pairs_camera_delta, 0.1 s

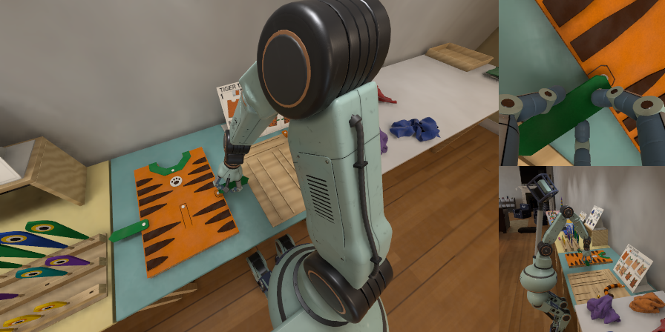R -93 83 698, -22 62 75, -79 -57 24, 37, tips 0 -28 146, 18 10 144, -26 16 146. Base. Head -28 55. Camera 692, 0 -57 -82

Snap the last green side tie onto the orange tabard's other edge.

position x=-19 y=+4 z=+3 rotation rx=-0.1 ry=-0.4 rz=+0.3 grip=-15 thumb thumb_x=+0 thumb_y=+6 thumb_z=-2 index index_x=+0 index_y=+0 index_z=+0 middle middle_x=+6 middle_y=-8 middle_z=-3
